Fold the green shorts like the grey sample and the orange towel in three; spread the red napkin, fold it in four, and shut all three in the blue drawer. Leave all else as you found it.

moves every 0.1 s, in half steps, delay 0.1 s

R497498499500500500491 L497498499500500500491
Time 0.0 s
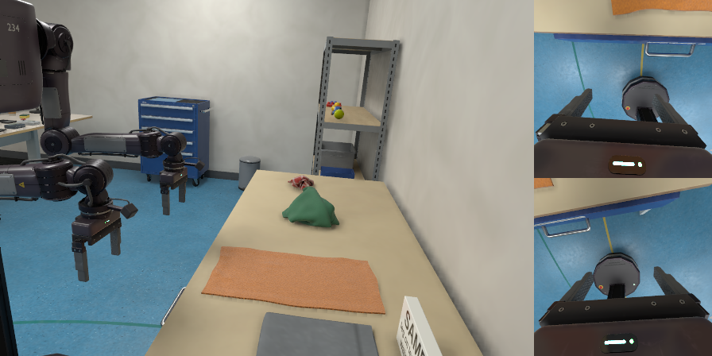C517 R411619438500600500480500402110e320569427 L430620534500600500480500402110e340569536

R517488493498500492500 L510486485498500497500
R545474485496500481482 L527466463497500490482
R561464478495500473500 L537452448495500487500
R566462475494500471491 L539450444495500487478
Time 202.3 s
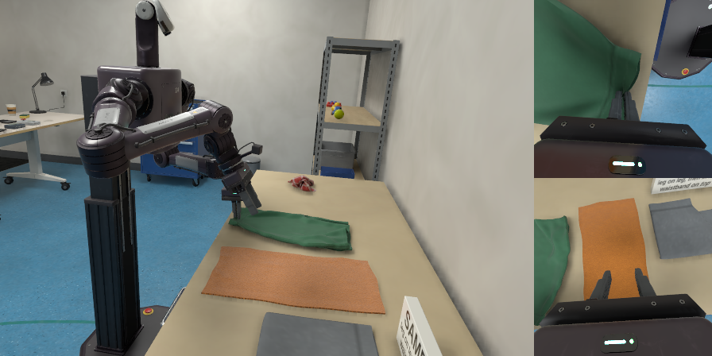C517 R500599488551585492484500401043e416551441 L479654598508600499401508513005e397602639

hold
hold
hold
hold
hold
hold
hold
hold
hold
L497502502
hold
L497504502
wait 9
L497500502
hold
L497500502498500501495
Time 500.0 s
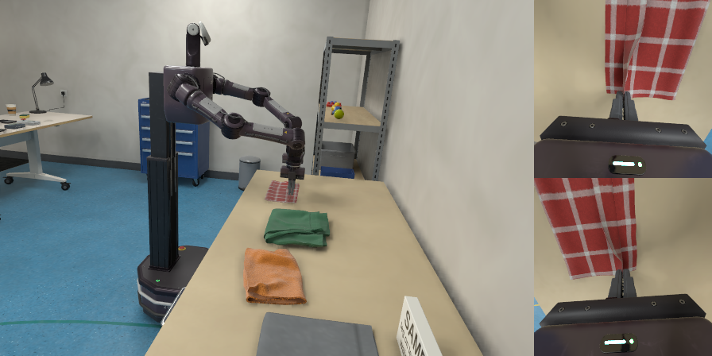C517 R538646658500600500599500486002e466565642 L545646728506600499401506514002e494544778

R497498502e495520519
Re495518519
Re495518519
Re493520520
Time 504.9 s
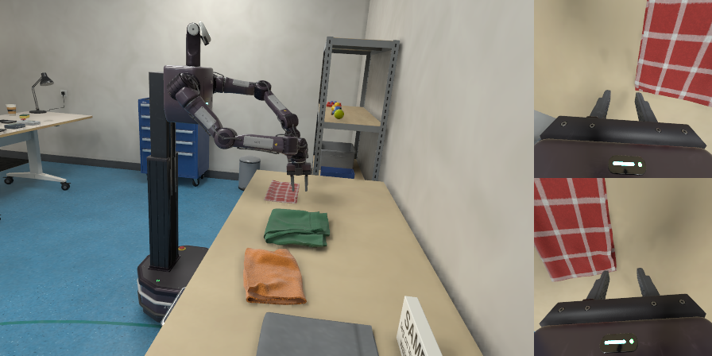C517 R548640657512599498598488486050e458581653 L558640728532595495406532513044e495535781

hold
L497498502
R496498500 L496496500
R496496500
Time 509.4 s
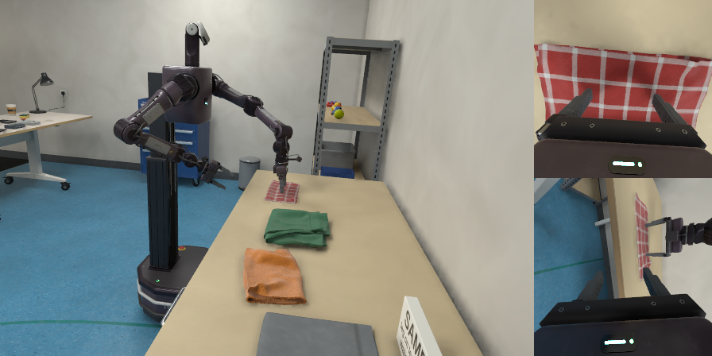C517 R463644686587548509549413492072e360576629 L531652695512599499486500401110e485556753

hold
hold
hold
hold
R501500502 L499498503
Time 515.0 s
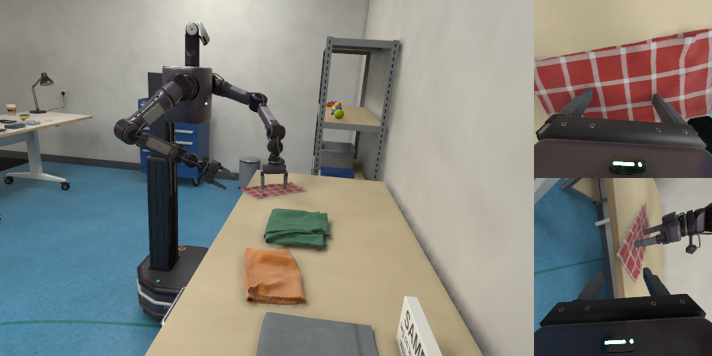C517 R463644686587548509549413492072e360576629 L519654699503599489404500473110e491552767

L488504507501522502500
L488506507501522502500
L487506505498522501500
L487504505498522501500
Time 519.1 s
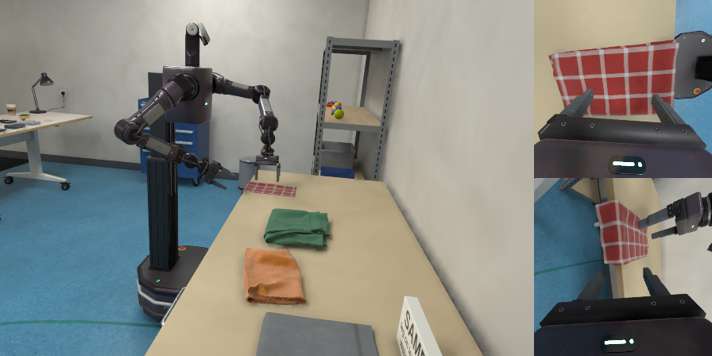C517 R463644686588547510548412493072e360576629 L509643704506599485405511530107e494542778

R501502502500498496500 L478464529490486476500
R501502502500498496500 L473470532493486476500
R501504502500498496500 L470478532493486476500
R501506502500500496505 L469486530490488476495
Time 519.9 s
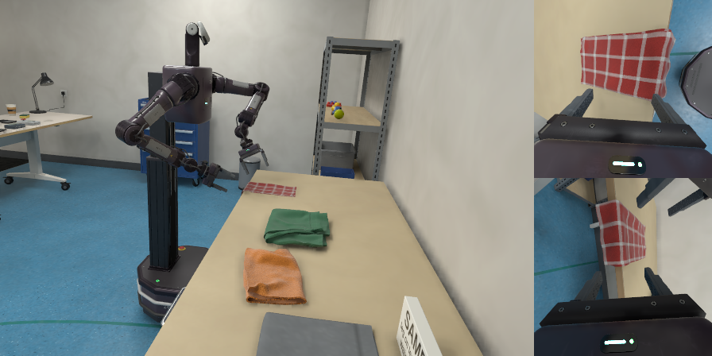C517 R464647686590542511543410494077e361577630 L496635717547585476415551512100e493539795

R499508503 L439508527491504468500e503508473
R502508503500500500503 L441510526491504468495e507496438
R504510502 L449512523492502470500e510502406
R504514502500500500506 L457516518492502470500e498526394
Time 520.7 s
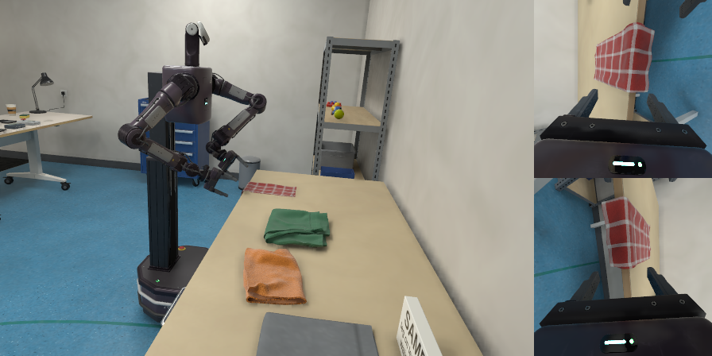C517 R467653687590542511543410494087e362581633 L475645724578552465447584507090e491554771

R516522504 L492554495498500485500e458576483
R520520502500500500503 L505546492e470546481
R523518503 L519542489e476528475
R523514503 L526536489501500502503e475524473
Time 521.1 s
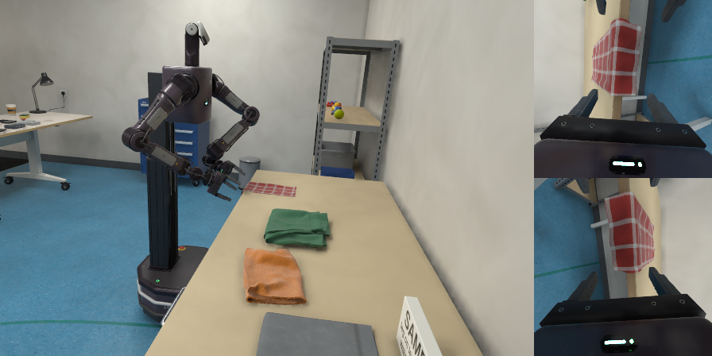C517 R471658688590542511543410494093e365585636 L475656722582544464455589506090e482571766

R513506502 L516520495e483516482
hold
hold
L499498503
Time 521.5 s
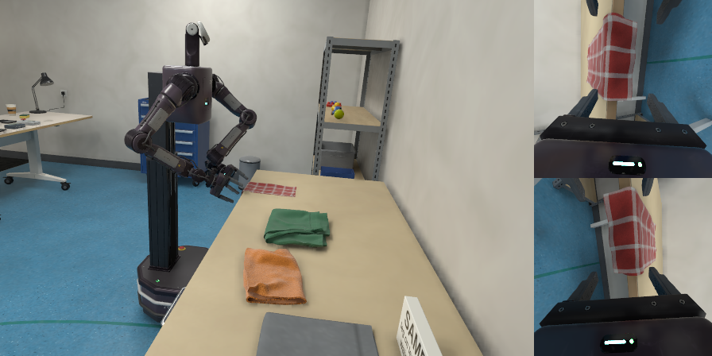C517 R474659688590542511543410494093e367587637 L478660721582545464454589507091e478575762

hold
hold
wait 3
R499498503
Re497510495 Le507512517
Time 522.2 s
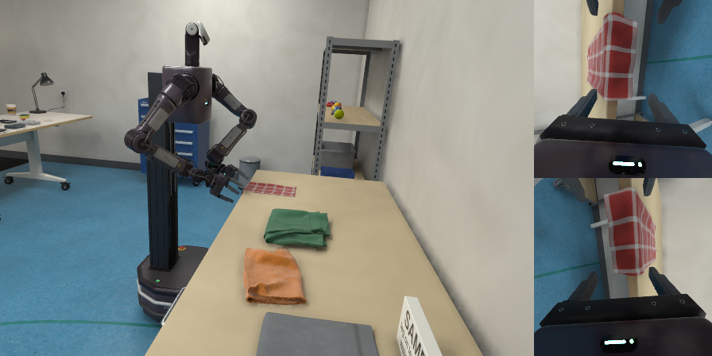C517 R473659688590542511543410494093e367587637 L478660721582545464454589507093e478575762

Re494518490 L499498503e512522528
Re495520487 Le513524534
Re495520487 Le512524532
Re495522487 Le512528532
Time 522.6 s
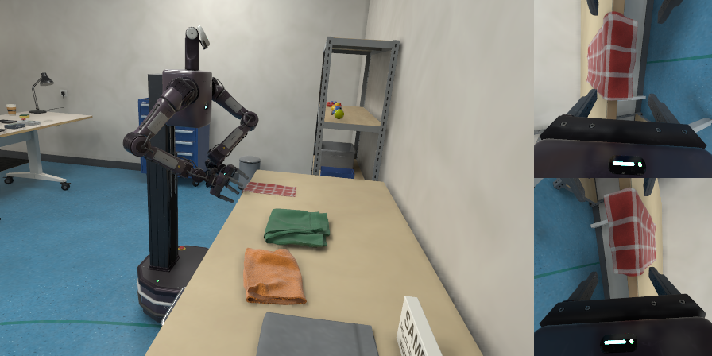C517 R474659688590542511543410494093e366590635 L478660721582545464454589507093e480578767

Re494522490 Le510526529
Re495518491 L498500501e506520522
R498500501 Le503514512
hold
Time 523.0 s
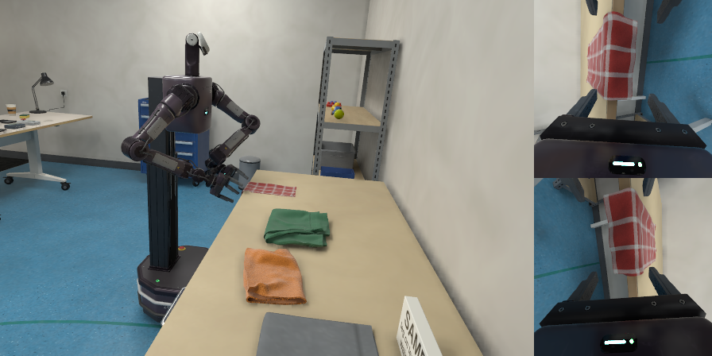C517 R474659688590542511543410494093e365595633 L478660721582545464454589507093e482584774

hold
R530500503 L525500492499498498500e517470469
R557502506 L553500483e527440443
R562500503 L559498482e523440440
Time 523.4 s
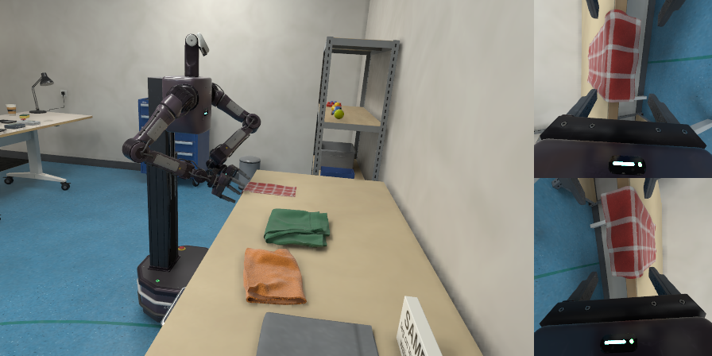C517 R478659689590542511543410494093e366597633 L482660720583544464455589506093e484582772

R549500501 L547498486e512454449
R533500504 L530498492
R518498503 L516498495499500498500
R506494503 L506496499
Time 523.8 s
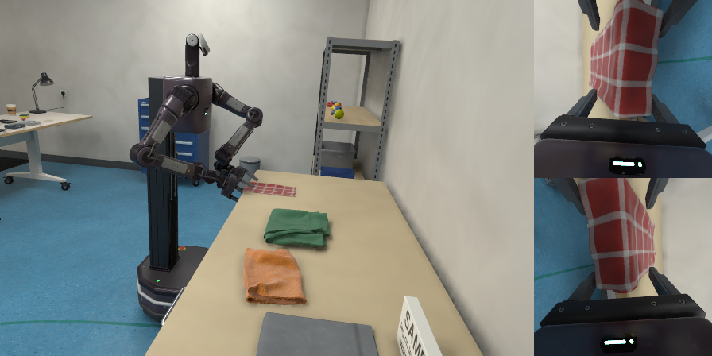C517 R488660689590542511543410494093e372602636 L492660716582544464455589506093e487572761

R499492503498500501496 L499492503500500500495
R495490503 L495490503
R492490502500500500490 L494490501500500500490
R490490503 L490492503
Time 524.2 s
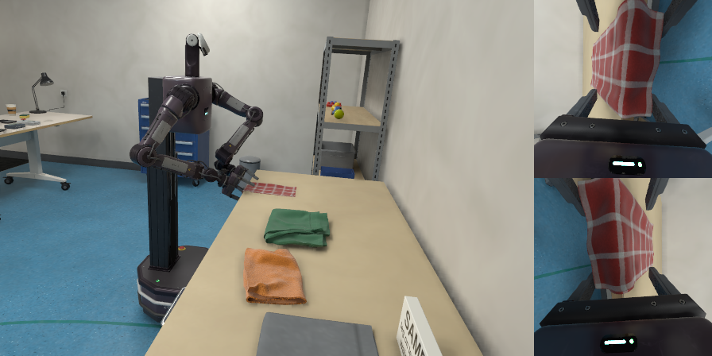C517 R488658689590543511544410494093e372602636 L492659717583544464455589506093e487571761

R489490502499500498485 L489492504500500500490
R485492502 L484492505
R482494501500500500495 L481494504500500500495
R482494501 L482494506
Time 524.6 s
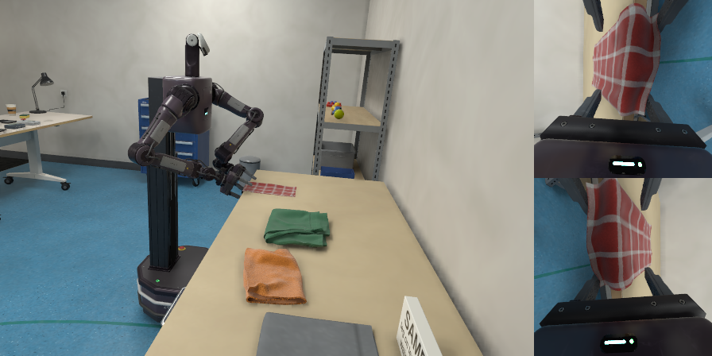C517 R486657689590542511543410494073e371601635 L489657717582544464455589506072e487573766

R483494503500500500491 L484492505499500498491
R486494504 L487492505
R488494503500500500491 L489492504498500501491
R489492502 L488494503
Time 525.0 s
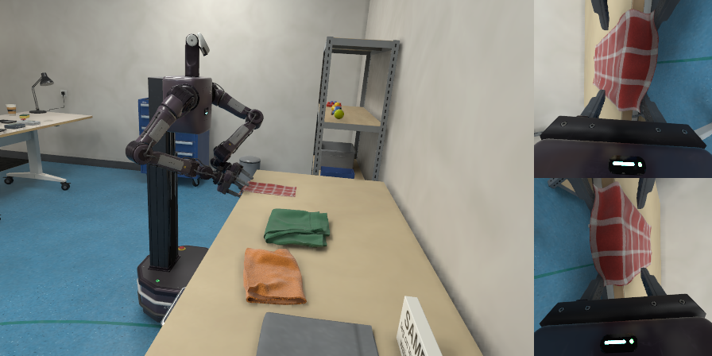C517 R482656689590543511544410494057e369599634 L486656718583544465455589506057e487576770

R490492503499500498492 L489492502499500498492
R490492503 L489492502
R490494503500500500500 L490492503500500500500
R494496501
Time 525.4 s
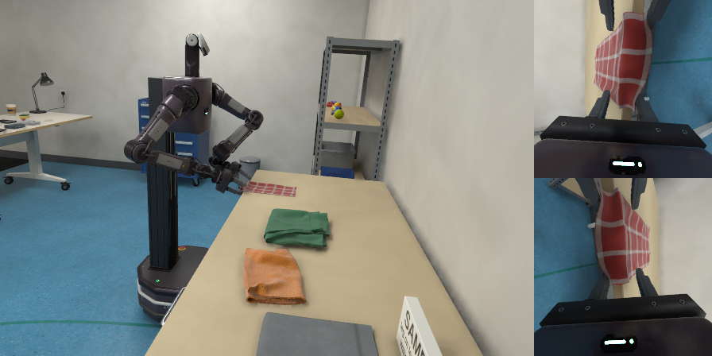C517 R480654690590542511543410494047e367598634 L484654718583544464455589506046e486577773

L497498502
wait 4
L498500501
hold
hold
L498500501
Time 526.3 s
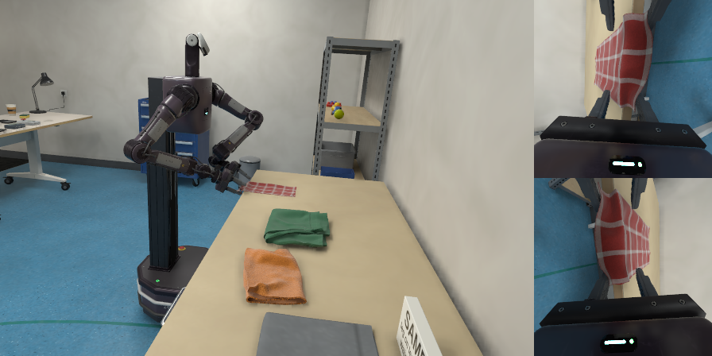C517 R480654690590542511543410494047e367598633 L484654718583544464455589506046e486578774

R497500502501500497506 L498498501500500500492
R494504501500500493500 L496496500
R491508501498500489513 L492494502500500500485
R491508501497498488500 L490494503
R492508502499498487519 L492494502500500500484
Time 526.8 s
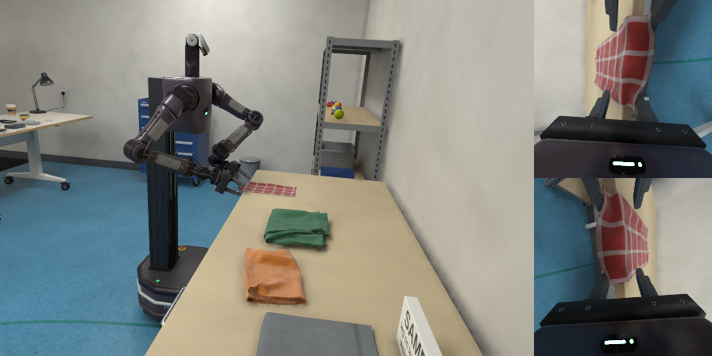C517 R479655689592538511539408494047e367598634 L483654718583544464455589506040e486578775

R494508501499498487500 L492494502
R496508500499498487507 L492496502502502499492
R497510499499498487500 L489500502
R500510500499500487508 L489502502500500500493
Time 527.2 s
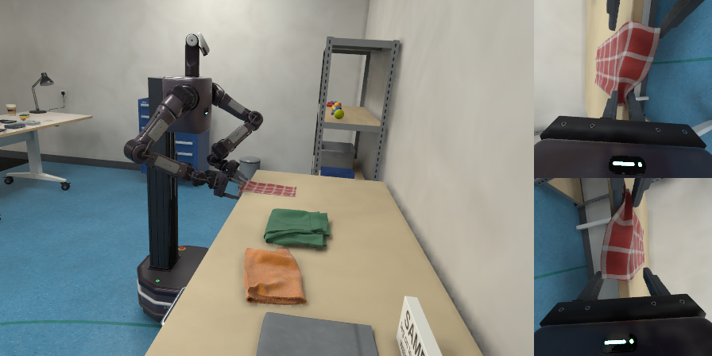C517 R478657689595529512529404496073e367598635 L482653718582544464455589507016e486579776

R500510500497500488500 L490502503
R498510501497498488507 L490502503500500500493
R498506501499498487500 L490502503
R501502502498498489500
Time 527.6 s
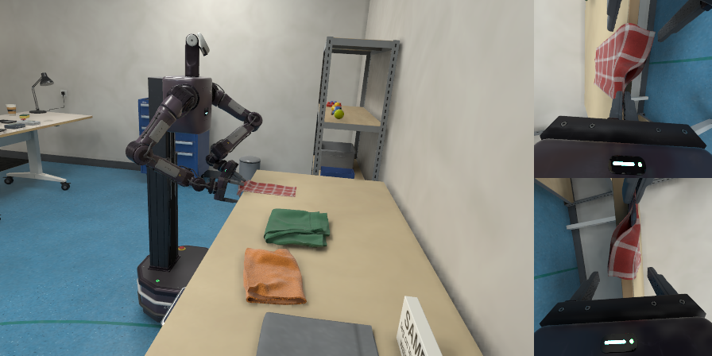C517 R478659689597519513520402497088e368601637 L480653719582544464455589507002e485581777

R505500501 L497500502
R512500500 L498500501
R522498501
R523498503500500500503
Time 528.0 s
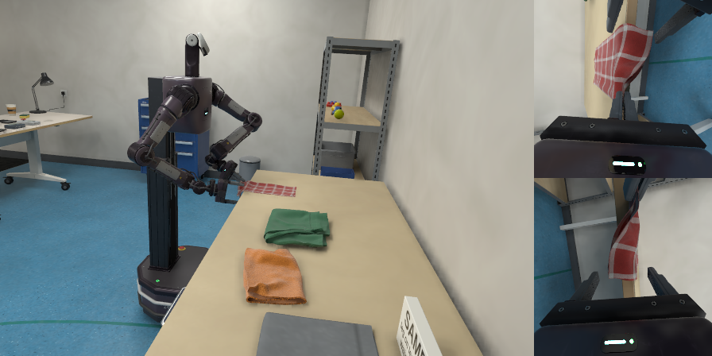C517 R480660689598515514515401498088e369602638 L479654719582544464455589507002e485581777

R513500502
hold
hold
hold
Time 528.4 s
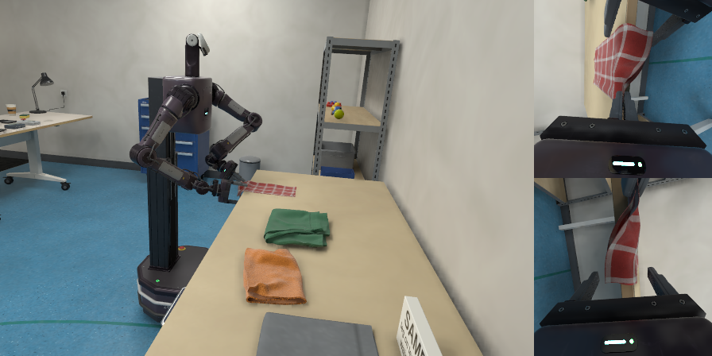C517 R483660689598515514515401498090e371603639 L479654719582544464455589507002e485581777

hold
hold
R494494501500500500492
R488490503502500499486
R486488504
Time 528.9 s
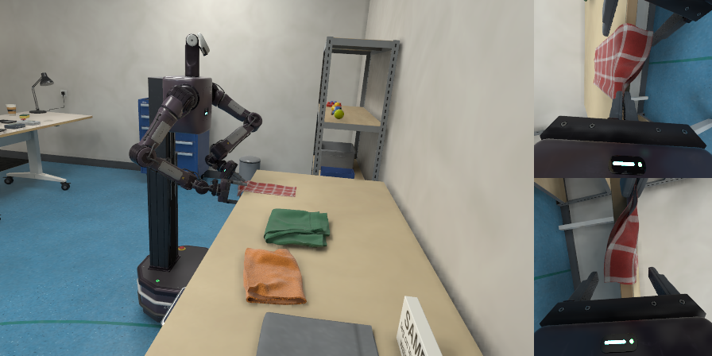C517 R482659689598515514515401498091e370603639 L479654719582544464455589507002e485581777

R487488505499500498479
R489490504
R489490504500500500492
R489490504501500502500
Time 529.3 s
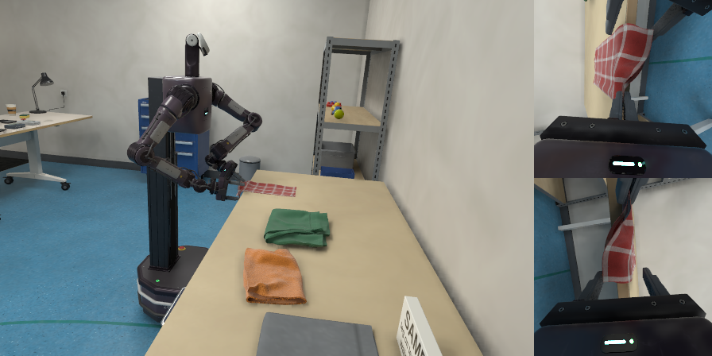C517 R480657690598514514514401498064e369602638 L479654719582544464455589507002e485581777

R490490503500500504492
R490492503500500504500
R490492503500500504492
R492492502500502504500
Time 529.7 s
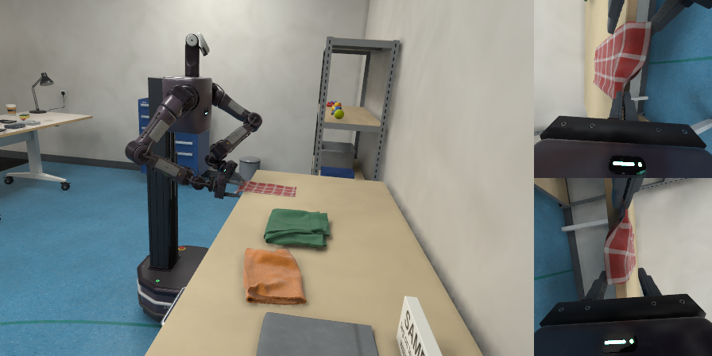C517 R478655691598517514518402497048e367600637 L479654719582544464455589507002e485581777

R492492502501502506490
R490492503501502509500
R490490503501502509490
R492492502502502511500
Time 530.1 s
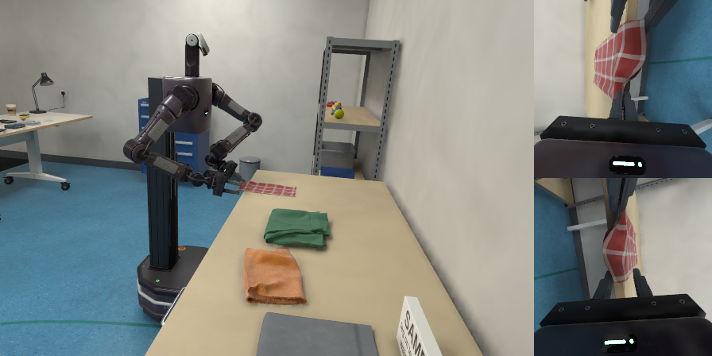C517 R476654691597523513523403496030e366598636 L479654719582544464455589507002e485581777

R492494502502502511500
R494494501
hold
R498500501498500501500
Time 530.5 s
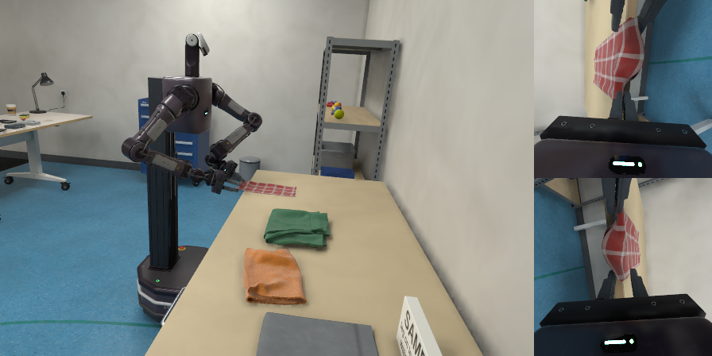C517 R475653691595528512529404495026e364597635 L479654719582544464455589507002e485581777

hold
hold
R497498506500500504494
R494498510501502506488
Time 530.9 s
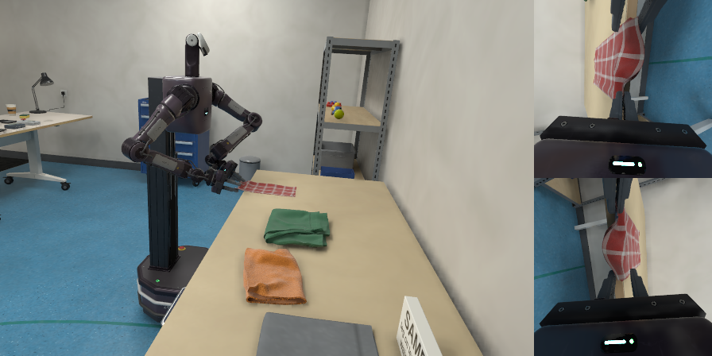C517 R475653691595529512530405496026e364597635 L479654719582544464455589507002e485581777

R494500510501502509500
R494500510501502509483
R495500508501500509500
R495502503501500506481
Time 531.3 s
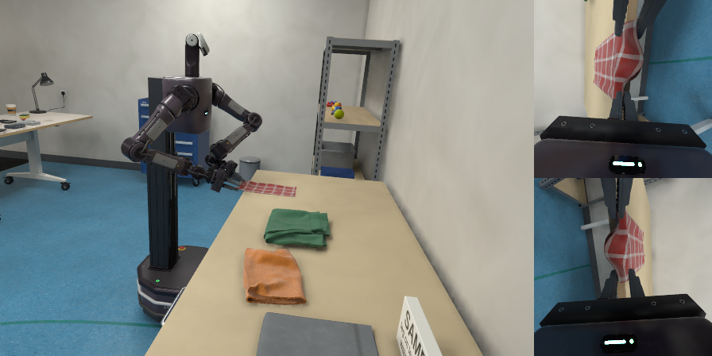C517 R474653693593535511536407494012e364597636 L479654719582544464455589507002e485581777

R496502500501500506500
R497502502501500506500
hold
hold
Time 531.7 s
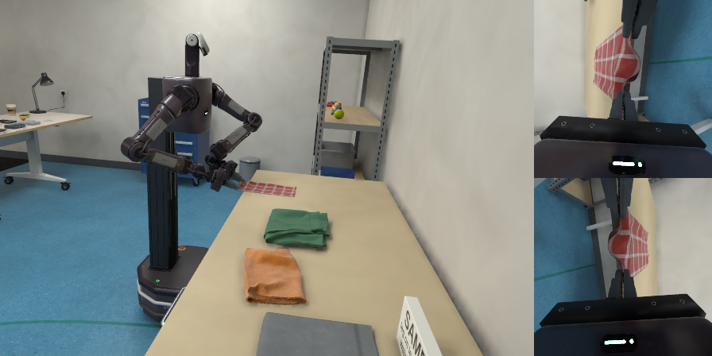C517 R473653693591539511540409494003e363596635 L479654719582544464455589507002e485581777

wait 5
Re512504488
Re534506471
Re549508462
Re554508461
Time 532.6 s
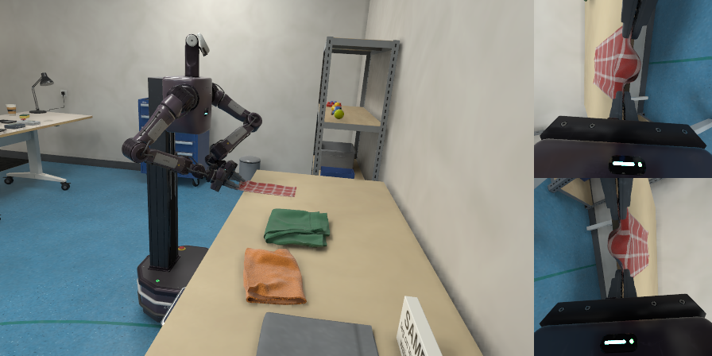C517 R473653693591539511540409494003e367597632 L479654719582544464455589507002e485581777

Re556508465
Re556506469
Re556504474
Re557504478
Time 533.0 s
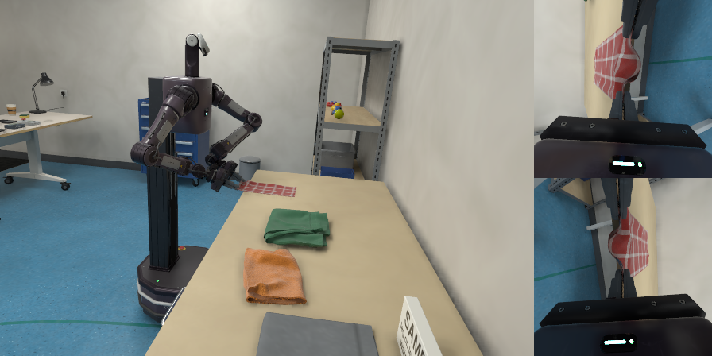C517 R473653693591539511540409494003e379598624 L479654719582544464455589507002e485581777

Re556504481
Re554502485
Re556502488
Re557502490
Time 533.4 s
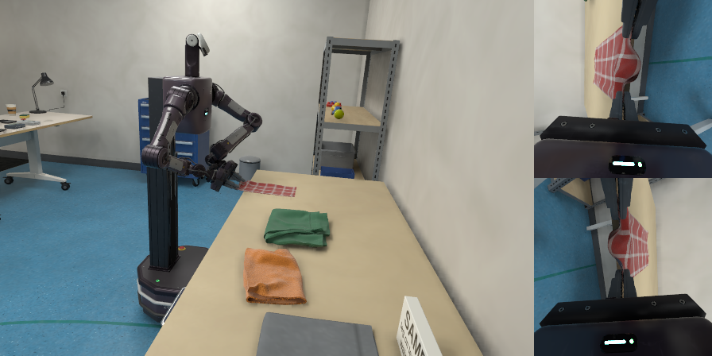C517 R473653693591539511540409494003e391599620 L479654719582544464455589507002e485581777

Re556502493
R498494501499500503500e552496493 L498492501
R500478500500500507500e537488488 L498478501500500504500
R503468498501500509500e518482483 L499468503500500507500
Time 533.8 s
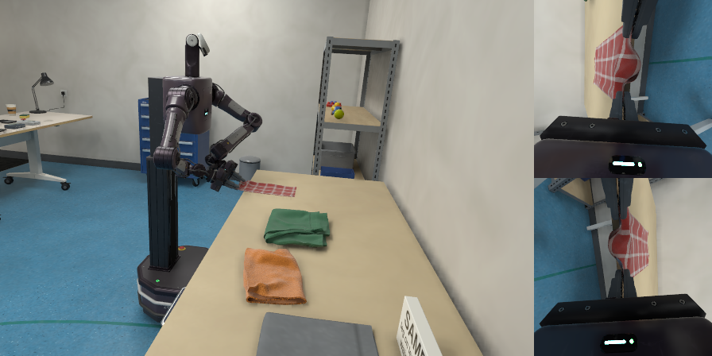C517 R473653693591540511541409494003e403599618 L479653719582544464455589507002e485581778

R506466499502500511500e509482481 L501464502500500507500
R508464498502500511500 L501466502501500509500
R510466497500500512500 L504466502501500509500
R512466497500500512500 L505466501501500509500
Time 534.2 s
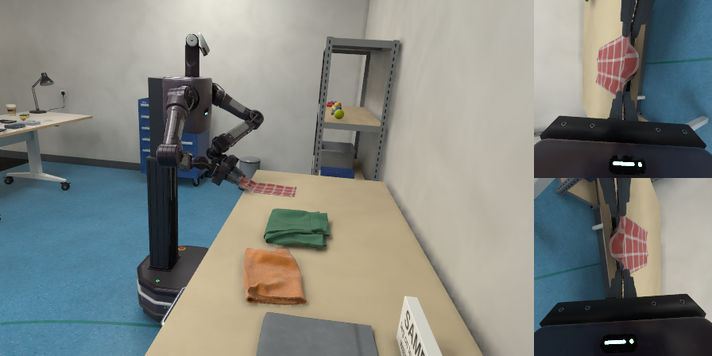C517 R475646692587547511548413493003e406595614 L479646719579550464449586507002e487578784

R515468498503500512500 L507466500502500511500
R520468498503500512500 L514466501502500511500e510464529
R524466497501500513500 L521466499502500511500e515452526
R526468496502500515500 L526466496501500513500e511450523
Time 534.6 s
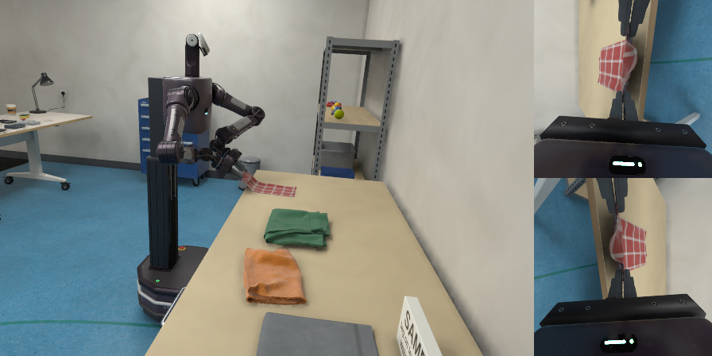C517 R479639691583555512556418492003e408591611 L482639719575556465443582508002e488572791

R528470497502500515500 L528468497501500513500e512444516
R528474497503500512500 L531470498503500512500e517432506
R527478498503498512500 L530476496503500512500
R525482499503498512500 L528482497502498511500
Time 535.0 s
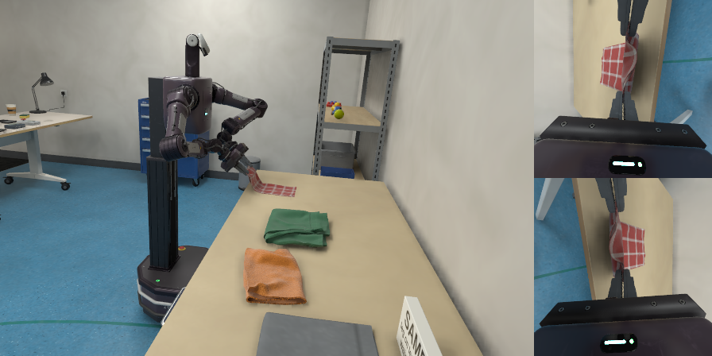C517 R485632690576564513565424491003e412584606 L489632718569564466435576509002e491560795

R523488500503500512500 L524486497502500511500e506420499
R519492501502500511500 L522490498502500511500e502432503
R516496500502498511500 L520492498502500511500e497452511
R518498499502498511500 L522492498502500511500e494464517
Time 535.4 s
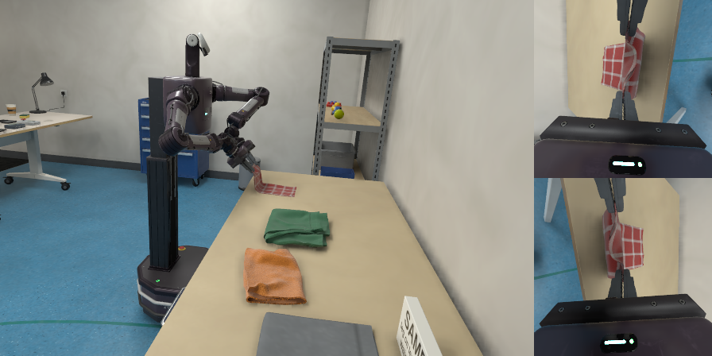C517 R492629689571570514571430490003e413577602 L495629717564570467429570510002e493544795

R522498498501500513500 L527492498500500512500e493466523
R526498496499500514500 L530492496501500513500e490478527
R532498495500500516500 L536492495502500515500e493482523
R538498494501500518500 L541492495502500515500e492484521
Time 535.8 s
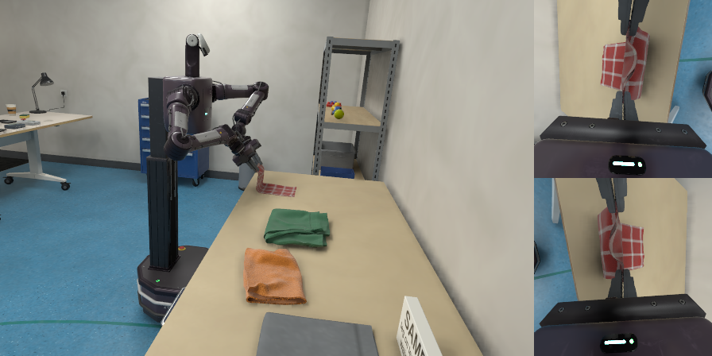C517 R498628689564575515577437489003e418584607 L501628716557576468423563511002e492538799

R538498494501500518500e558526540 L544494495502500515500e494488517
R536500495501500518500e555516535 L541496495502500515500e495492512
R536504495502500515500e555496523 L539502496502500515500e499496505
R538506494502500515500e555480511 L539506496502500515500
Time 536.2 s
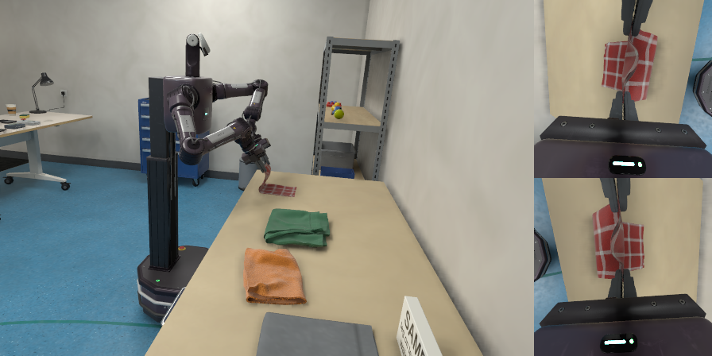C517 R507628687554583516584447488003e430589615 L511627715548582469416553512002e491535802

R538510494501500518500e554474510 L541510495502500515500
R538512494501500518500e549474513 L541514495502500515500
R536516495502500515500e544474511 L539518496502500515500
R537516497502500515500e544474511 L538518494502500515500
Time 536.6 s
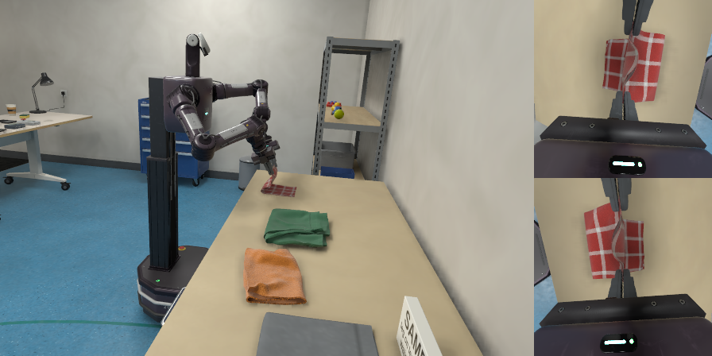C517 R516630686543589517590459487003e441584617 L521629713537588471410542512002e491535801

R536516495502500515500e543474514 L536518495502500515500
R535518496502500515500e542474517 L536520495501500518500
R534522494504500519500e545472522 L535522496502500520500
R532524495503500521500e548472530 L533524497503500521500
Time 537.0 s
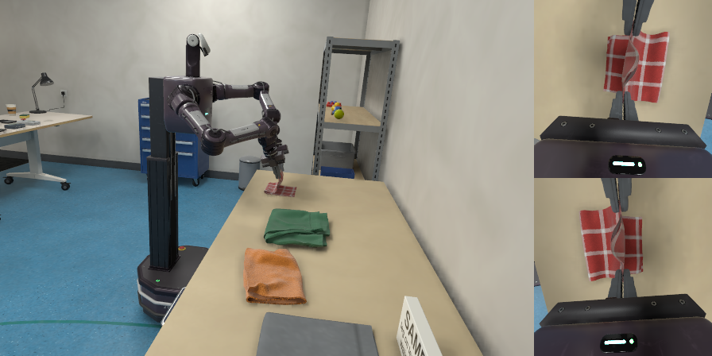C517 R525635684532593519595470487003e450579620 L530634712526593472405530513002e493538797

R529526494502500522500e549472536 L531528498503500521500
R528528497502500522500e550470542 L528530497503500521500
R527528498503500521500e552468548 L527532498504500523500
R523526496502500520500e544474551 L524528497503500521500
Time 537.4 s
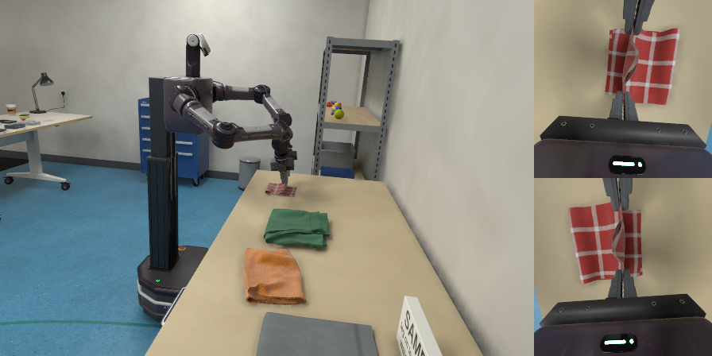C517 R532641683515597521598488486003e461572627 L537641711509596475402513514002e495542787

R512514497502500511500e528486537 L513516499
hold
R496496500
hold
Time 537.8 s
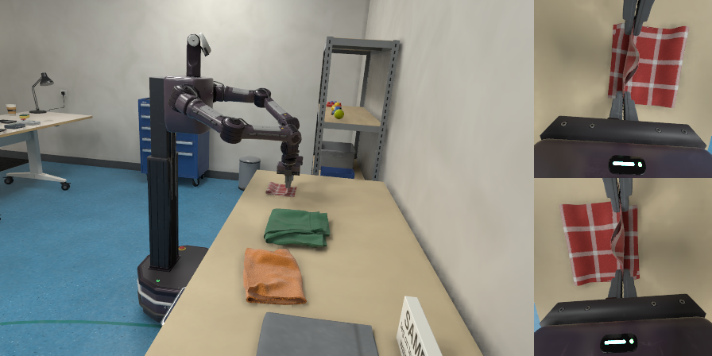C517 R536645683506597523599497486003e466569633 L541645710500597476401503514002e495545779

hold
hold
hold
R497500502499500503500 L497500502501500502500
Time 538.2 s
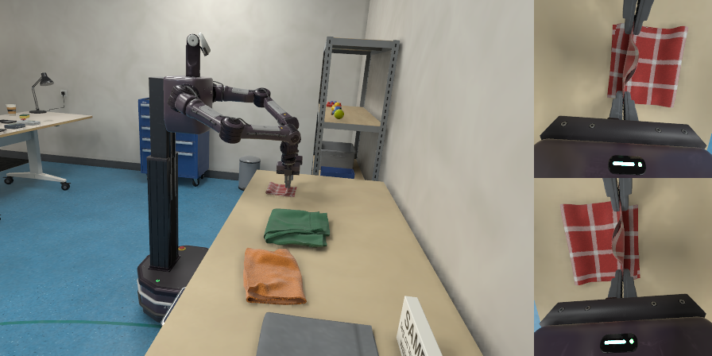C517 R536645682506597523599497486003e466569633 L541645710500597476401504514002e495545779

R498504501500500504500 L498504501500500504500
R501510502501502506500e516492523 L500512500500500507500
R503514501501502509500e518490531 L502516499501500509500
R503514501501500509500e521488536 L503514501502500508500
